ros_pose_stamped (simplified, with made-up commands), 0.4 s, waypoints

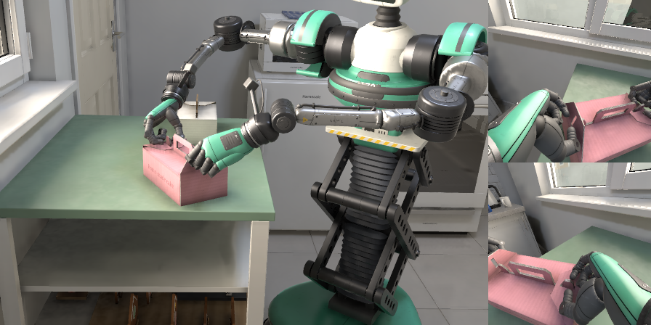R 520 -359 77, 27 62 -74, 92 -38 1, 10, tips 17 29 105, 18 65 107, 7 43 74, -10 40 66, -21 39 60. L 591 -187 92, -25 -62 -75, -93 37 0, 10, tips 18 -29 106, 18 -65 108, 6 -43 74, -10 -40 66, -22 -39 60. Base. Camera 1428 485 506, -78 -52 -36, -57 82 4
right_pose: {position: {x: 0.5204, y: -0.3591, z: 0.0773}, orientation: {x: -0.775, y: -0.520, z: -0.302, w: 0.195}}
right_gripper: {position: 0.0098}
right_thumb: {thumb_x: 0.0172, thumb_y: 0.0291, thumb_z: 0.1052}
right_index: {index_x: 0.0175, index_y: 0.0647, index_z: 0.1075}
right_middle: {middle_x: 0.0066, middle_y: 0.0432, middle_z: 0.0739}
right_ring: {ring_x: -0.0097, ring_y: 0.0401, ring_z: 0.0662}
right_little: {little_x: -0.0215, little_y: 0.0389, little_z: 0.0597}
left_pose: {position: {x: 0.5911, y: -0.1866, z: 0.0920}, orientation: {x: 0.524, y: -0.773, z: 0.199, w: 0.296}}
left_gripper: {position: 0.0102}
left_thumb: {thumb_x: 0.0175, thumb_y: -0.0289, thumb_z: 0.1061}
left_index: {index_x: 0.0175, index_y: -0.0648, index_z: 0.1077}
left_middle: {middle_x: 0.0063, middle_y: -0.0434, middle_z: 0.0741}
left_ring: {ring_x: -0.0098, ring_y: -0.0400, ring_z: 0.0662}
left_little: {little_x: -0.0216, little_y: -0.0389, little_z: 0.0597}
base: {forward: 0.0000, left: 0.0000, turn_left: 0.000}

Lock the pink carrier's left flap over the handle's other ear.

right_pose: {position: {x: 0.5191, y: -0.3592, z: 0.0715}, orientation: {x: -0.776, y: -0.519, z: -0.298, w: 0.199}}
right_gripper: {position: 0.0115}
right_thumb: {thumb_x: 0.0163, thumb_y: 0.0283, thumb_z: 0.1063}
right_index: {index_x: 0.0165, index_y: 0.0667, index_z: 0.1095}
right_middle: {middle_x: 0.0065, middle_y: 0.0437, middle_z: 0.0741}
right_ring: {ring_x: -0.0101, ring_y: 0.0402, ring_z: 0.0660}
right_little: {little_x: -0.0209, little_y: 0.0389, little_z: 0.0597}
left_pose: {position: {x: 0.5853, y: -0.2031, z: 0.0874}, orientation: {x: 0.524, y: -0.773, z: 0.199, w: 0.296}}
left_gripper: {position: 0.0105}
left_thumb: {thumb_x: 0.0182, thumb_y: -0.0288, thumb_z: 0.1063}
left_index: {index_x: 0.0171, index_y: -0.0653, index_z: 0.1074}
left_middle: {middle_x: 0.0060, middle_y: -0.0436, middle_z: 0.0739}
left_ring: {ring_x: -0.0098, ring_y: -0.0400, ring_z: 0.0664}
left_little: {little_x: -0.0214, little_y: -0.0387, little_z: 0.0602}
